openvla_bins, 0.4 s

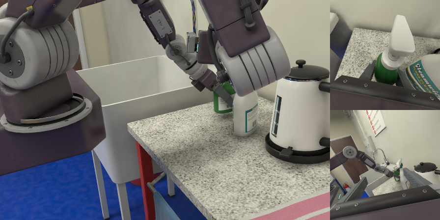R 111 -128 663, 3 -28 96, 100 7 -1, 110. L 209 -34 1186, 68 60 43, 28 34 -90, 50. Camera 488, -8 -92 -37

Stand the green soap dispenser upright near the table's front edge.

128 128 128 128 128 128 255 91 140 84 131 161 141 93
